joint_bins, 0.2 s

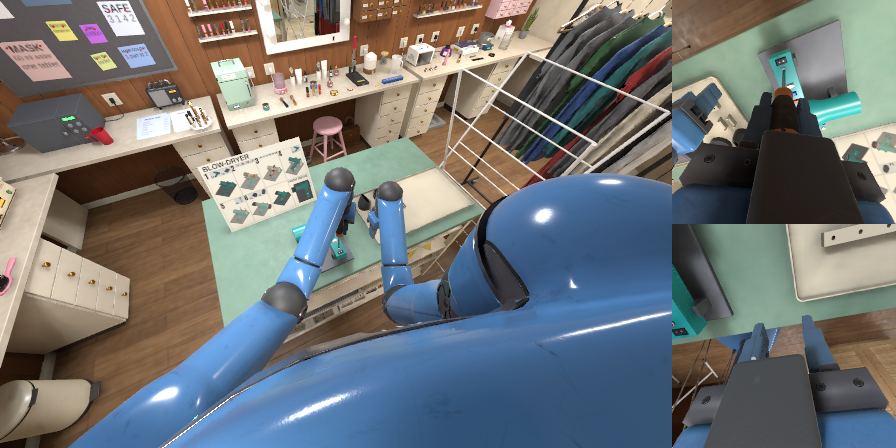R joints 23 8 105 0 -113 -23, 441 -370 122, 0 0 -100, 0 -100 0, 42. L joints -48 40 73 0 -113 -163, 459 -210 222, 0 0 -100, 51 86 0, 30. Torso joints 827. Base. Camera 95 -30 860, 50 -23 -83, -42 -91 0

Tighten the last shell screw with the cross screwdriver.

128 128 128 128 128 128 115 128 128 129 128 127 191 1 128 128 128 128
